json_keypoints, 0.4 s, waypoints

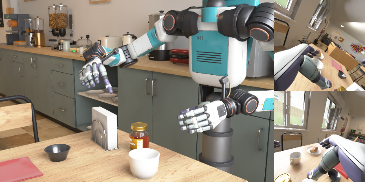R 437 -165 235, 3 65 -76, 81 43 41, 93, tips 15 -10 122, 21 103 119, 4 105 123, -13 105 119, -28 102 98. L 318 98 164, 61 -75 -27, -79 -61 -8, 93, tips 15 10 122, 21 -103 119, 4 -105 123, -13 -106 119, -28 -102 98. Camera 1060 774 437, -62 -76 -19, -77 64 0
{"right": {"points": [433.3, -243.1, 325.7, 391.8, -189.2, 211.8, 483.0, -140.6, 257.8], "thumb": [14.8, -9.8, 122.0], "index": [21.3, 103.4, 119.0], "middle": [3.9, 105.1, 122.9], "ring": [-12.5, 105.4, 119.5], "little": [-28.4, 101.5, 98.4]}, "left": {"points": [245.2, 187.6, 196.2, 273.3, 63.3, 159.1, 362.5, 132.3, 168.3], "thumb": [15.0, 9.7, 122.0], "index": [21.3, -103.4, 119.1], "middle": [4.0, -104.9, 122.9], "ring": [-12.6, -105.6, 119.4], "little": [-28.4, -101.5, 98.4]}}

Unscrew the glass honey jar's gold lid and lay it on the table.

{"right": {"points": [401.1, -147.7, 337.3, 358.2, -145.4, 211.8, 426.7, -60.3, 240.9], "thumb": [14.8, -9.7, 122.0], "ring": [-12.6, 105.3, 119.5]}, "left": {"points": [218.5, 149.0, 163.5, 241.7, 26.3, 118.8, 332.3, 93.7, 123.7]}}
